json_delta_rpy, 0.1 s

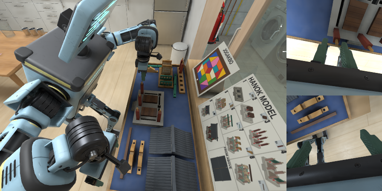R 402 -363 1030, 0 1 -100, -1 -100 -1, 110. L 389 137 977, 0 0 -100, 14 -99 0, 29. Base. Camera 549 -438 1506, -18 62 -76, 96 27 -1

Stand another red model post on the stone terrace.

{"left": {"position": {"x": 13.7, "y": 17.0, "z": 2.0}}}
